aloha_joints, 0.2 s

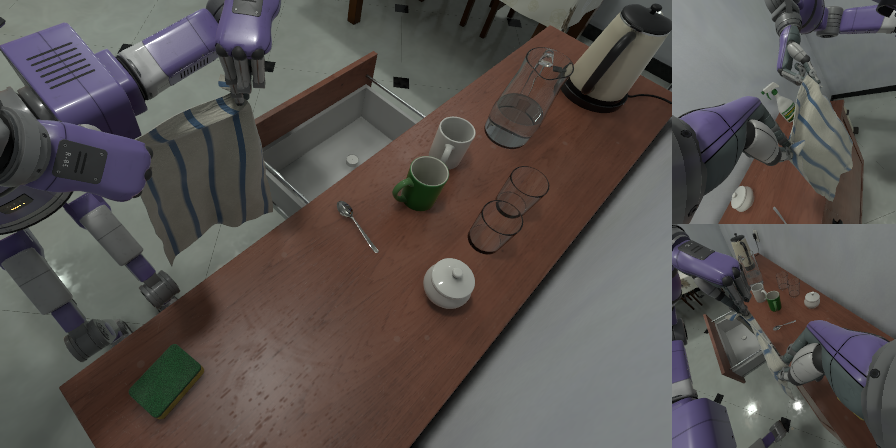R joints 147 8 -62 89 -66 82 -112, 346 168 1155, -58 28 -77, 71 64 -30, 0, tips 12 44 124, 21 53 126, 6 45 63, -10 43 56. L joints 22 94 70 102 130 -98 -13, 346 336 1158, 10 -14 -98, -65 74 -17, 0, tips 14 -37 125, 17 -51 125, 7 -45 63, -10 -43 56. Torso joints 281. Camera 728 101 1545, -32 41 -85, 70 71 8
[0.380, 1.645, 1.223, 1.776, 2.277, -1.712, -0.219, 0.00, 0.014, -0.037, 0.125, 0.017, -0.051, 0.125, 0.007, -0.045, 0.063, -0.010, -0.043, 0.056, 2.564, 0.135, -1.074, 1.548, -1.148, 1.437, -1.952, 0.00, 0.012, 0.044, 0.124, 0.021, 0.053, 0.126, 0.006, 0.045, 0.063, -0.010, 0.043, 0.056, 0.281]

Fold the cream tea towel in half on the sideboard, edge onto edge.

[0.365, 1.549, 1.199, 1.877, 2.232, -1.684, -0.229, 0.00, 0.016, -0.050, 0.120, 0.019, -0.039, 0.121, 0.007, -0.045, 0.063, -0.010, -0.043, 0.056, 2.512, 0.172, -1.129, 1.643, -1.181, 1.365, -1.940, 0.00, 0.016, 0.056, 0.120, 0.019, 0.038, 0.120, 0.006, 0.045, 0.063, -0.010, 0.042, 0.056, 0.280]
